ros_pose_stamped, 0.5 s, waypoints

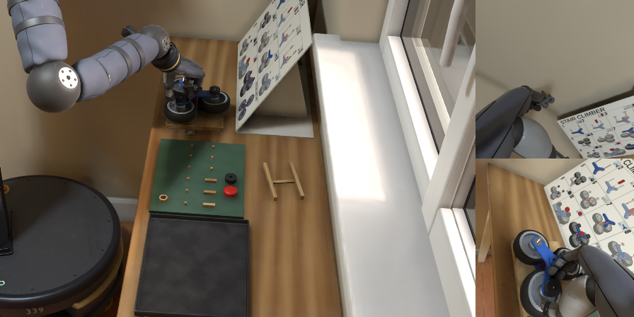R 400 -192 834, 0 0 -100, 83 55 0, 37, tips 14 21 124, 24 73 125, 6 72 125, -10 40 62, -22 39 56. L 610 -23 1313, 0 0 -100, -100 0 0, 96, tips 15 12 123, 21 -106 124, 4 -106 125, -13 -107 122, -28 -104 102. Camera 110 -1605 1815, 24 74 -63, 97 -24 8
right_pose: {position: {x: 0.4003, y: -0.1923, z: 0.8342}, orientation: {x: -0.473, y: -0.881, z: 0.001, w: 0.000}}
right_gripper: {position: 0.0365}
right_thumb: {thumb_x: 0.0142, thumb_y: 0.0211, thumb_z: 0.1237}
right_index: {index_x: 0.0237, index_y: 0.0735, index_z: 0.1249}
right_middle: {middle_x: 0.0065, middle_y: 0.0718, middle_z: 0.1248}
right_ring: {ring_x: -0.0097, ring_y: 0.0403, ring_z: 0.0621}
right_little: {little_x: -0.0218, little_y: 0.0393, little_z: 0.0563}
left_pose: {position: {x: 0.6103, y: -0.0231, z: 1.3127}, orientation: {x: 0.707, y: -0.707, z: -0.001, w: 0.000}}
left_gripper: {position: 0.0960}
left_thumb: {thumb_x: 0.0150, thumb_y: 0.0120, thumb_z: 0.1231}
left_index: {index_x: 0.0211, index_y: -0.1057, index_z: 0.1242}
left_middle: {middle_x: 0.0040, middle_y: -0.1062, middle_z: 0.1253}
left_ring: {ring_x: -0.0125, ring_y: -0.1069, ring_z: 0.1215}
left_little: {little_x: -0.0281, little_y: -0.1044, little_z: 0.1022}

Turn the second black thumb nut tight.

right_pose: {position: {x: 0.4015, y: -0.1944, z: 0.8356}, orientation: {x: -0.188, y: -0.982, z: 0.004, w: 0.000}}
right_gripper: {position: 0.0361}
right_thumb: {thumb_x: 0.0152, thumb_y: 0.0213, thumb_z: 0.1247}
right_index: {index_x: 0.0241, index_y: 0.0723, index_z: 0.1252}
right_middle: {middle_x: 0.0064, middle_y: 0.0723, middle_z: 0.1248}
right_ring: {ring_x: -0.0097, ring_y: 0.0402, ring_z: 0.0651}
right_little: {little_x: -0.0207, little_y: 0.0394, little_z: 0.0590}
left_pose: {position: {x: 0.6103, y: -0.0233, z: 1.3126}, orientation: {x: 0.707, y: -0.707, z: -0.001, w: 0.000}}
